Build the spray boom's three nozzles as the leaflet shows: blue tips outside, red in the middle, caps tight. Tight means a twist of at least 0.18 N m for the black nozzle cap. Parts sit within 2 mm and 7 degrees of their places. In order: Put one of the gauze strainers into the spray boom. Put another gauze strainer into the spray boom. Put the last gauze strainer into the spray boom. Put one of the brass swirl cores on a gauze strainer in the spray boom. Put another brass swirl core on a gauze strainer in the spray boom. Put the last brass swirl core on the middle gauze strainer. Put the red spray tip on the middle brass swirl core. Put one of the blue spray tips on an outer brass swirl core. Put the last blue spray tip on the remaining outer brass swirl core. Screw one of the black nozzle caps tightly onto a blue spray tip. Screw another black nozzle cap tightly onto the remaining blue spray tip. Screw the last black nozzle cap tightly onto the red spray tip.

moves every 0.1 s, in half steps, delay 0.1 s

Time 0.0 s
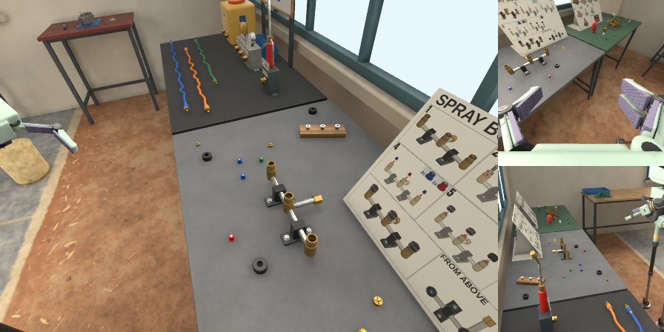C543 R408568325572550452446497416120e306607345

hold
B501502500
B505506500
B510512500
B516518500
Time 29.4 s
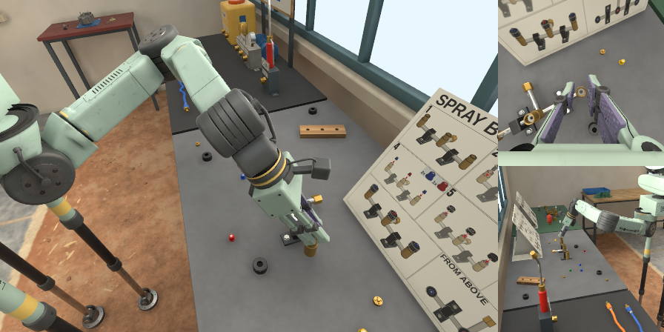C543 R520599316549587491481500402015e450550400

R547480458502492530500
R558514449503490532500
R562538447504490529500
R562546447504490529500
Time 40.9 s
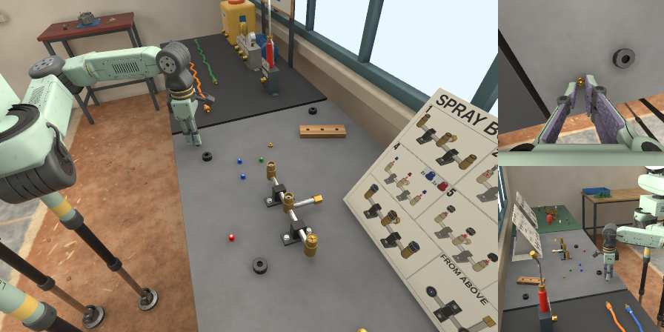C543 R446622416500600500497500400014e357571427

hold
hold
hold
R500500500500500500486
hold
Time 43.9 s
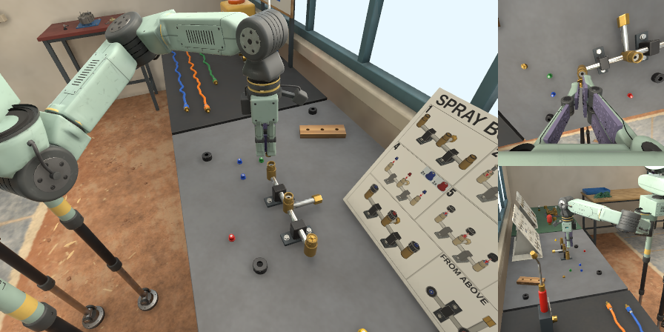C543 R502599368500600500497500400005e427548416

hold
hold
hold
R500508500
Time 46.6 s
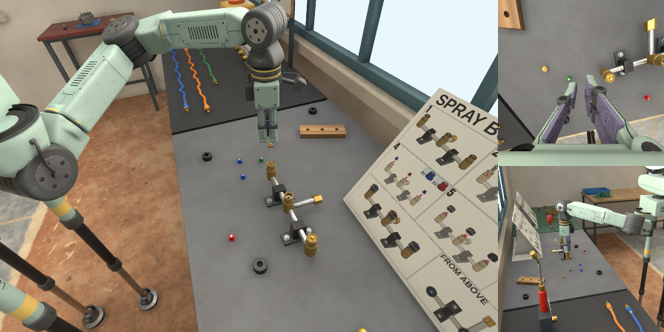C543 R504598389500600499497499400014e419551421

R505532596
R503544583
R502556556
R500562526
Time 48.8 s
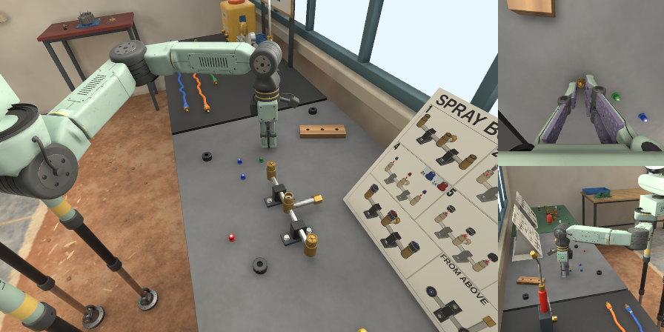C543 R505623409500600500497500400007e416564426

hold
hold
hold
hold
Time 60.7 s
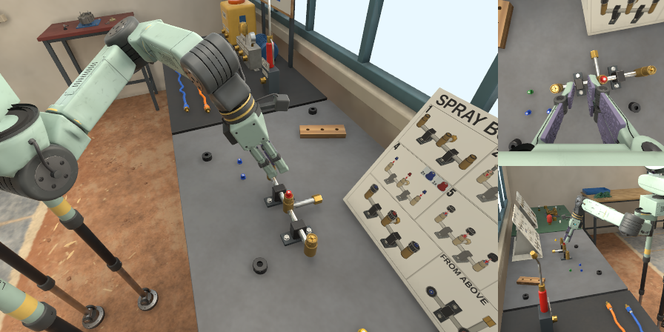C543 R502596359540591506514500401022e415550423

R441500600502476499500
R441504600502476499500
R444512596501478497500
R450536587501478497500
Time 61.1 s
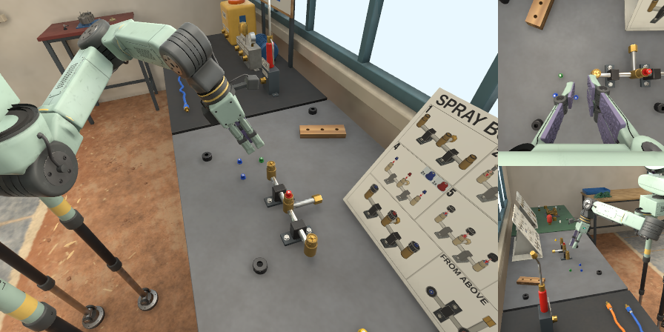C543 R490596380540591513531500405022e393554428

R459556572502478499500
R475572543502480499500
R488576518501482497500
R496562502
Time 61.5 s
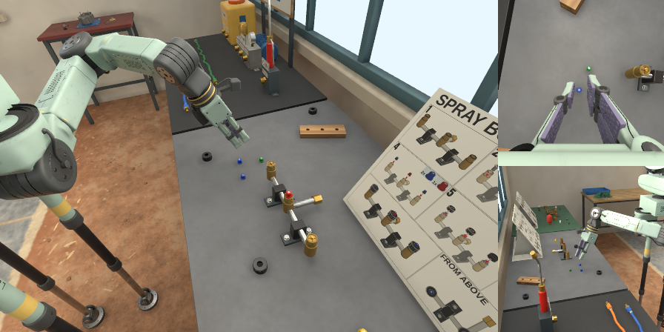C543 R483608392539590519544500410022e383560430

R499542498502494499500
R500520500
hold
hold
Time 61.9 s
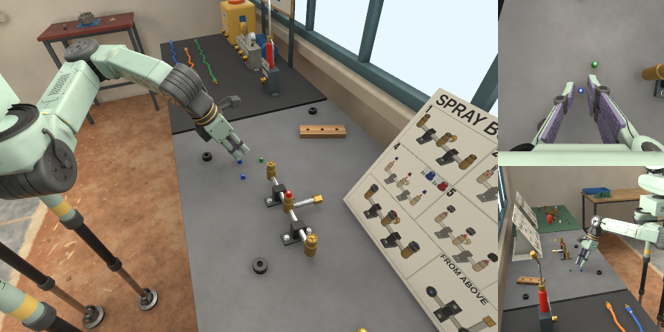C543 R482616392539589522548501412022e384562430

hold
R500518500
R500534500
R500534500
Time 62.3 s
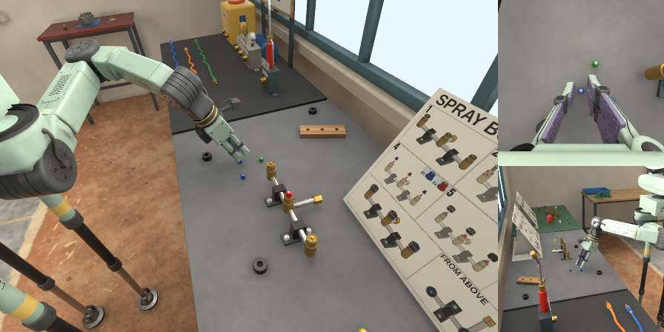C543 R482620392539590522548501412022e385564431

R500522500
hold
hold
hold
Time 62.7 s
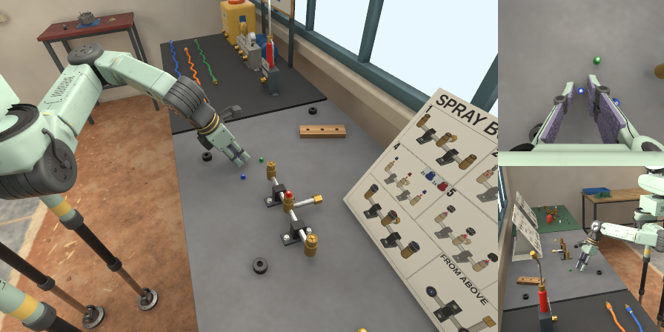C543 R482622392539590522548500412022e385565431

R500500500500500500486
hold
hold
hold
hold
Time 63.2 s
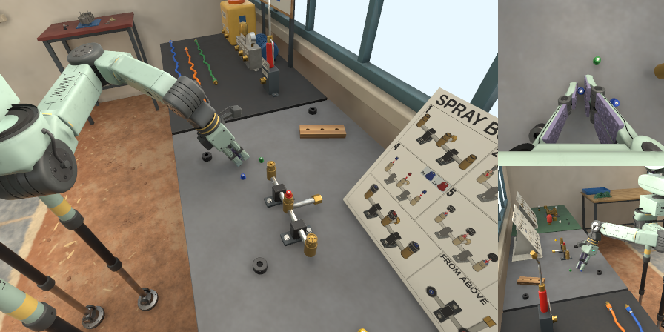C543 R482622392539590522548500412011e385565431

hold
hold
R500500500500500500490
hold
hold
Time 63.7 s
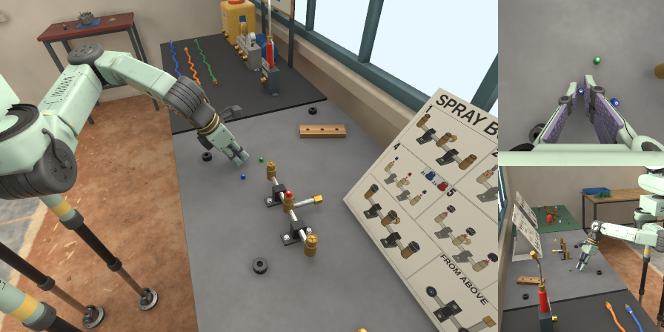C543 R482622392539590522548500412010e385565431

hold
hold
R503480497500502500500
R510456489498504501500
R527436471498510501500
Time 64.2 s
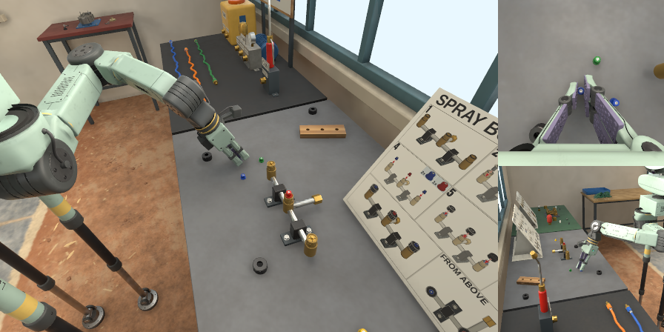C543 R483620392539590521547500412010e385563431

R543430453500516500500
R553426442500518500500
R554428439500518500500
R558430438500518500500
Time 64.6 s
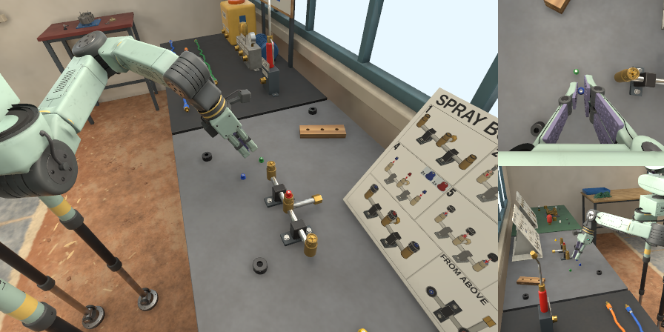C543 R492605382541590516537500407010e399555428

R558438438500520500500
R549470446499518498500
R536502458499514498500
R519526479499508498500
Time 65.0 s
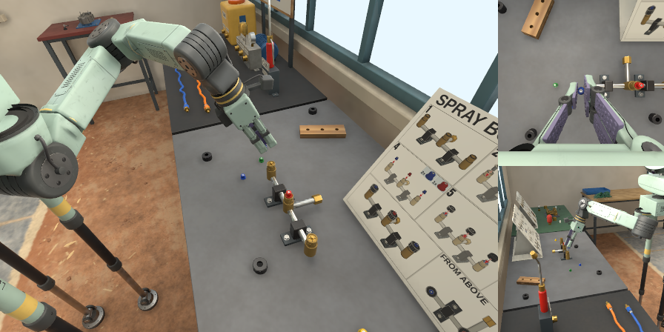C543 R503595370542590511525500403010e412552424

R506530493499504498500
R500520500
hold
hold
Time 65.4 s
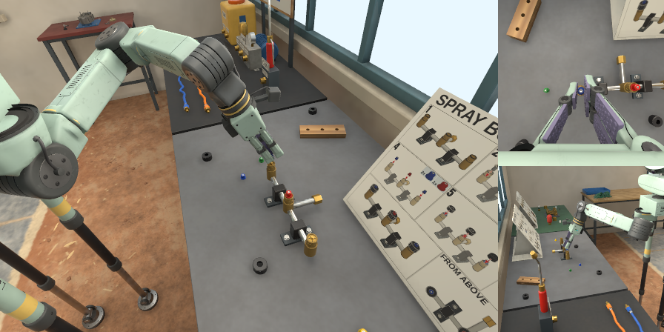C543 R505600368543590510522500403010e413554425

hold
R498506501
R498512501
R498514501
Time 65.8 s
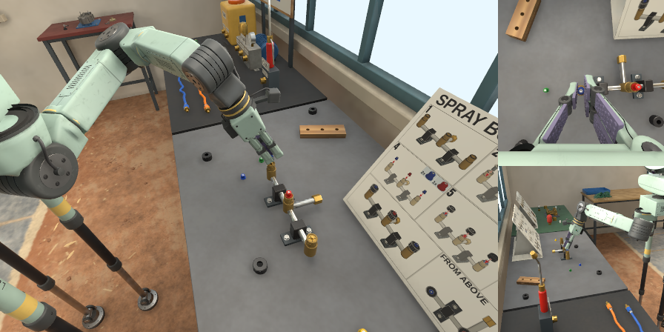C543 R504601368543590510522500403010e413554425

R500510500
R500508500e503512503
R500508500
hold
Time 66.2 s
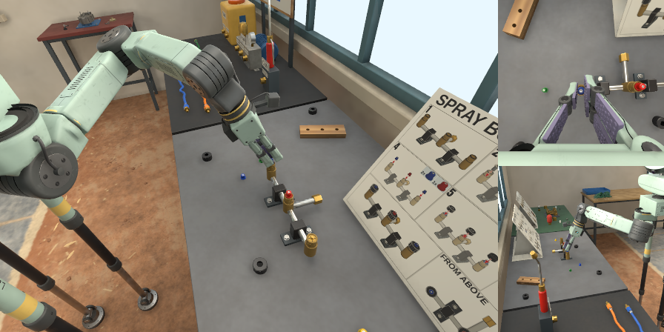C543 R504603368543590510522500403010e413556425

hold
hold
R500500500500500500512
hold
hold
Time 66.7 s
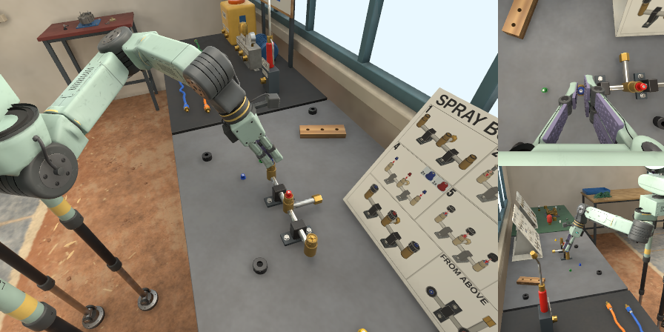C543 R504603368543590510522500403012e413556425

hold
hold
hold
R498480501
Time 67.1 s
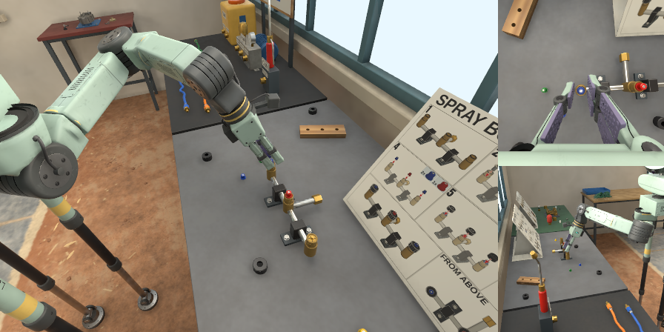C543 R504603368543590510522500403022e413556425

R491464504
R460472517500496500500
R428498531500492500500
R417528536500490500500
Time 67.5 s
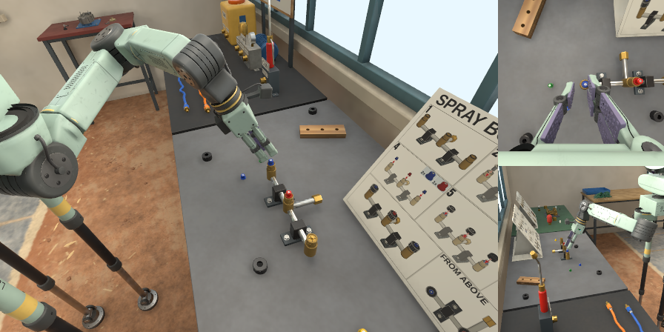C543 R496599372543589511525500403022e405555427

R425548533501490502500
R454564520501492502500
R478570510501494502500
R494556501
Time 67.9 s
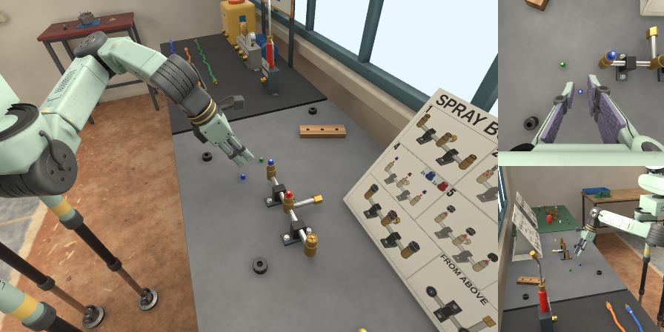C543 R485611376543589514531500405022e394560430

R497538499500498500500
R500518500500498500500
hold
hold
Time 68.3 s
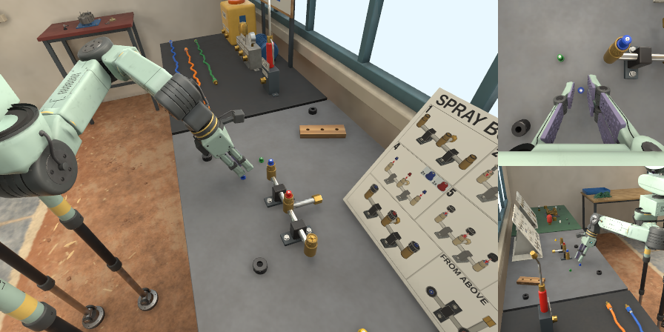C543 R485616376542590514532500405022e394562430

hold
R500518500
R500534500
R500534500
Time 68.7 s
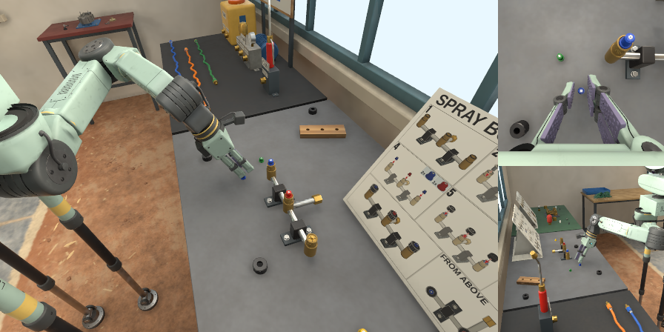C543 R485620376542590514532500405022e395564431

R500522500
hold
hold
R500500500
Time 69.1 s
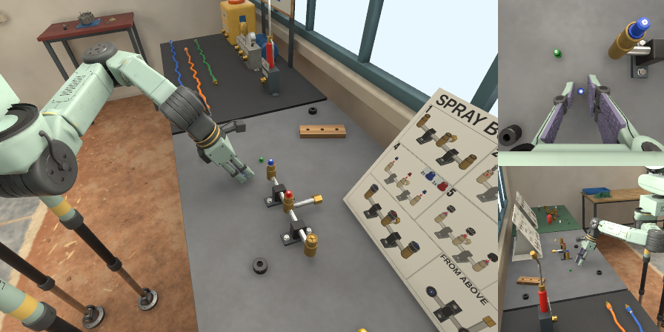C543 R485622376542590514532500405022e395565431

hold
R500500500500500500485
hold
hold
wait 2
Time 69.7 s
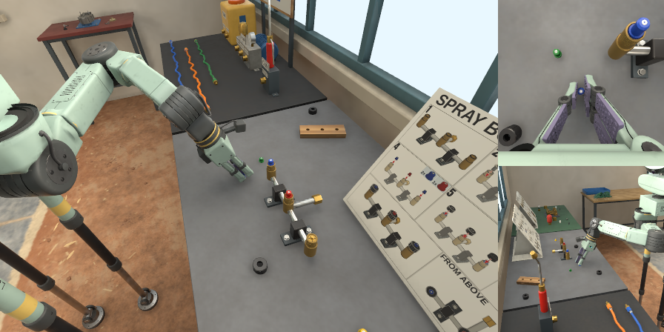C543 R485622376542590514532500405011e395565431

hold
hold
R500500500500500500490
hold
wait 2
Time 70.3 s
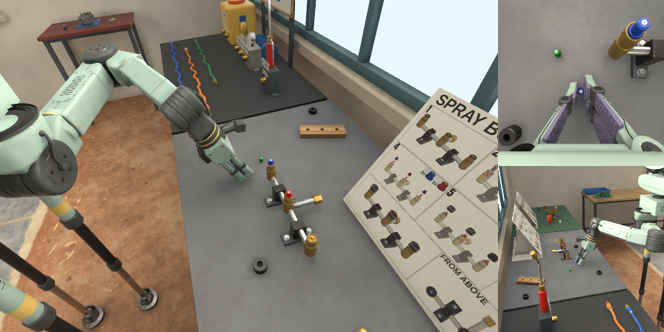C543 R485622376542590514532500405010e395565431

hold
R500480500500502500500
R500456500500504500500
R500426500498508501500
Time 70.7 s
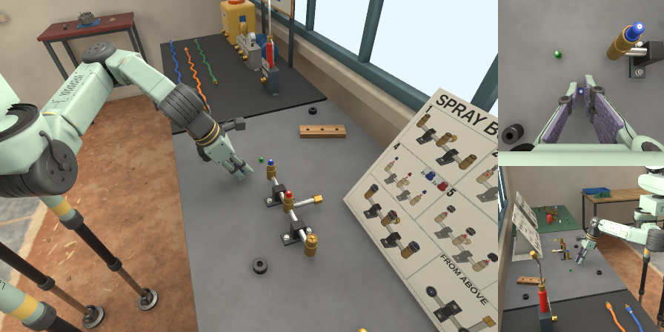C543 R485618376542590514530500405010e394563431

R503410497499514503500
R514410477499518503500
R528420453501518502500
R540444432500518500500
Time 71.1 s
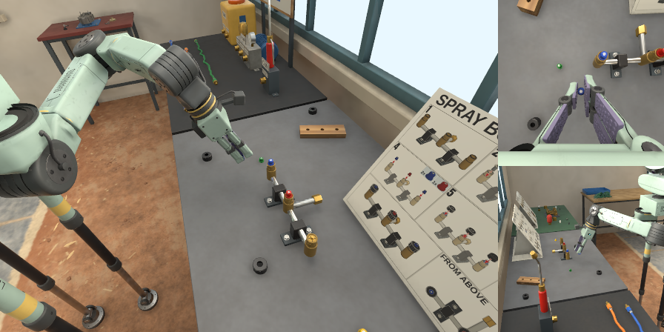C543 R488600372542590508520500402010e397556428

R547466418500518500500
R550486413500518500500
R552496408500518500500
R552500410499518498500
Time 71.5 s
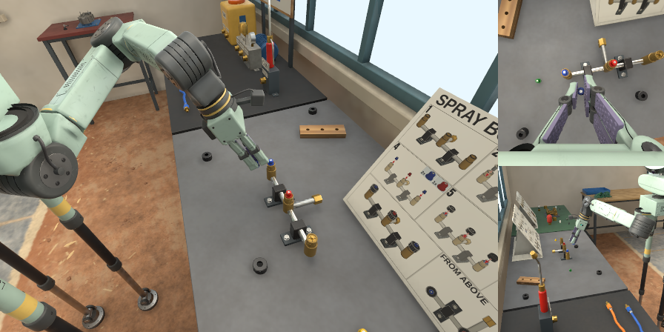C543 R498595354542591503507501400010e416550422

R552500410499518498500
R551500411499518498500
R551500411499518498500
R552502410499518498500e578506449
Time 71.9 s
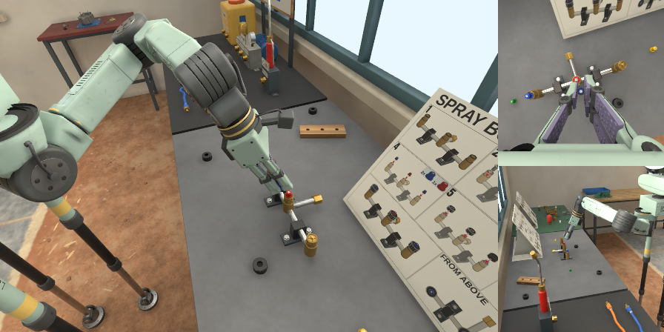C543 R510595335543590498494500400010e435547412

R550506413498518496500
R544508420498516496500
R536512437499512498500
R522518460499508498500
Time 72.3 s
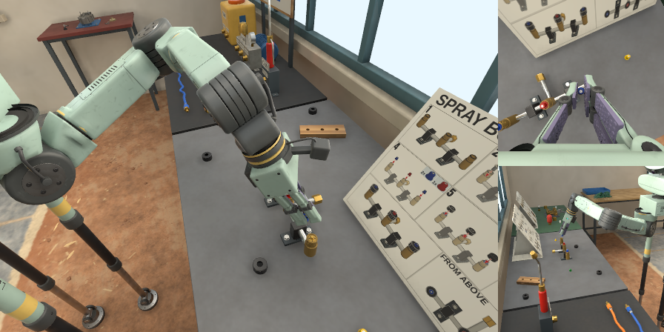C543 R519597318543590493483500402010e448549401

R512524482
R503516497499502498500
hold
hold
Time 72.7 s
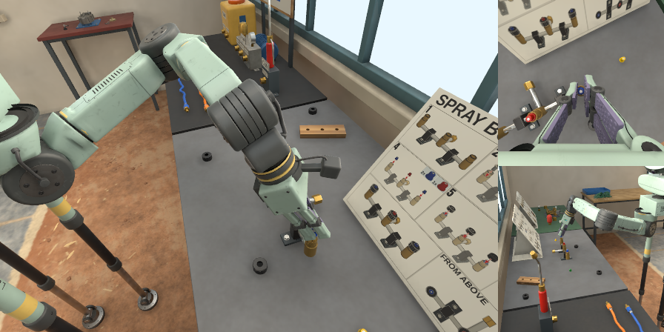C543 R520600316544590492480500402010e450550400

hold
R500506500
R500512500
R500512500
R500510500
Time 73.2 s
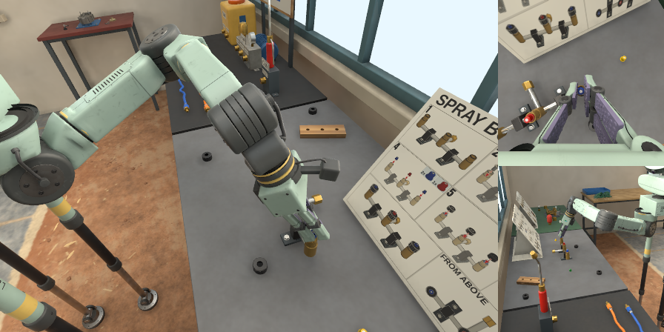C543 R520602316543590492481500402010e450551400

R500508500
R500506500
R500504500
hold
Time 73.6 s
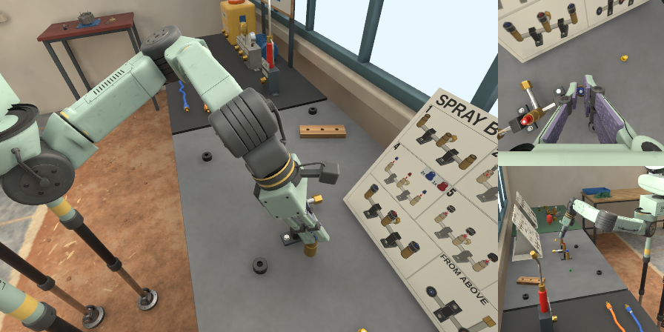C543 R520603316544590491481500402010e450552400

hold
R500502500500500500512
hold
hold
hold
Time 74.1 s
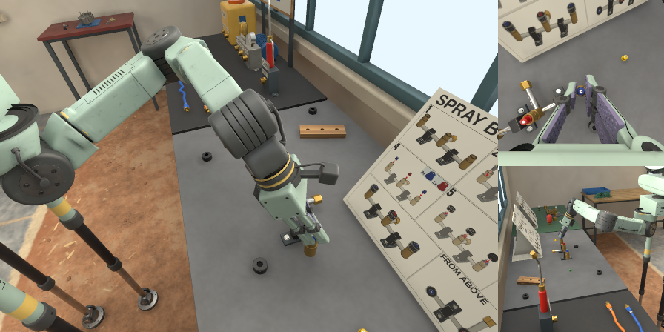C543 R520603316544590491481500402021e450552400

hold
hold
R497480499499496503520
R490464498497490508500
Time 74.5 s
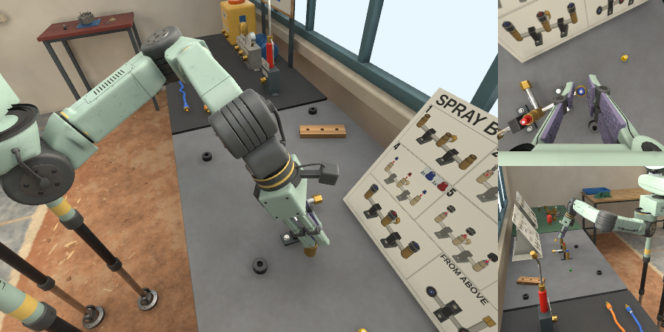C543 R520602316543590492482500402023e450551400

R463470494492476517500
R432488490490460528500e508500492
R418508487490452533500e518520490
R416524486491448534500e519518488
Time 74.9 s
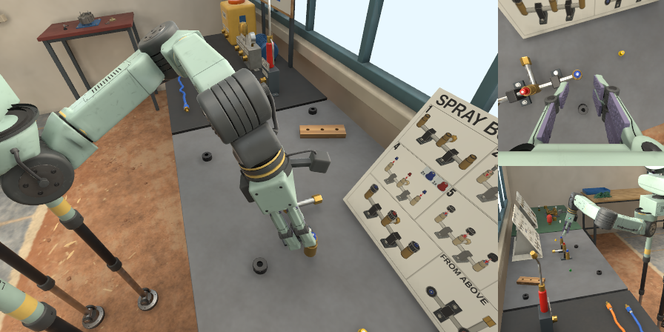C543 R508599314529596494507492401042e452551398

R426542491495448535500
R440556491497448534500
R463564494500452530500
R484562498502460525500
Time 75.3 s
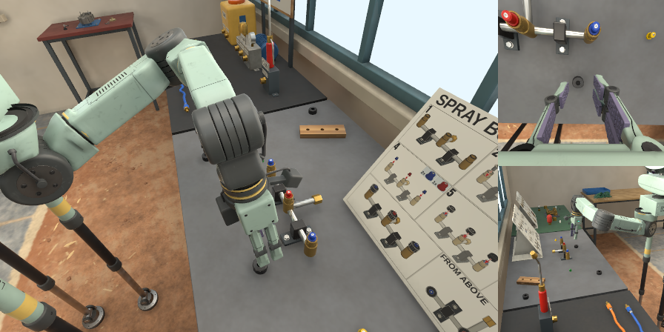C543 R496609312508600498544495410042e455553396

R496550500503474516500
R500534500501488508500
R500518500499496503500
hold
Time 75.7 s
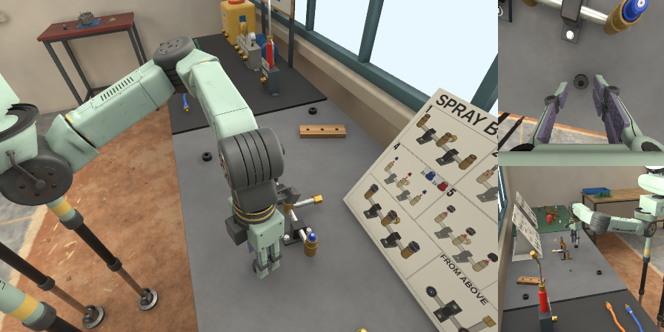C543 R495617312500600500555500417042e457556394

hold
hold
R500516500
R500532500
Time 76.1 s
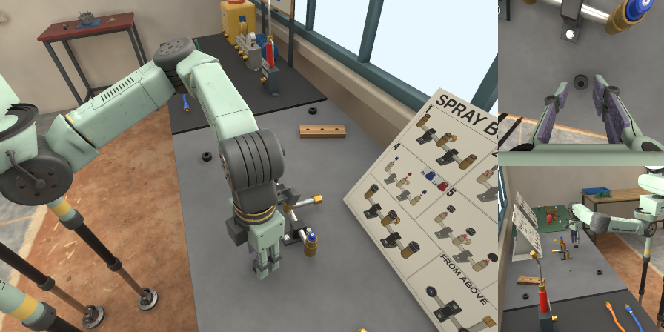C543 R495618312500600500555500417042e457557394

R500534500
R500522500
R500512500
hold
